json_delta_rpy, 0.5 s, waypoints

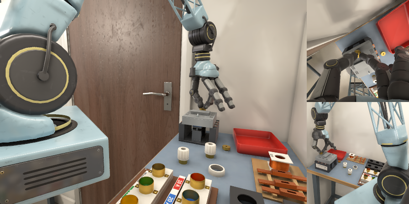R 643 83 140, 6 -3 -100, 0 -100 3, 3, tips 0 -13 175, 30 110 169, 0 14 178, -30 110 168. Camera 88 -397 264, 53 83 -17, 84 -54 0

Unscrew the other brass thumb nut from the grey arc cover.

{"arm": {"position": {"x": 0.1, "y": -1.5, "z": -3.1}, "rotation": {"roll": -0.2, "pitch": -5.4, "yaw": 41.7}, "grip": 0.00, "thumb": {"thumb_x": 0.0, "thumb_y": 11.4, "thumb_z": -4.4}, "index": {"index_x": 0.0, "index_y": -12.1, "index_z": 6.3}, "middle": {"middle_x": 0.0, "middle_y": -18.6, "middle_z": -8.0}, "ring": {"ring_x": 0.0, "ring_y": -12.7, "ring_z": 7.8}}}
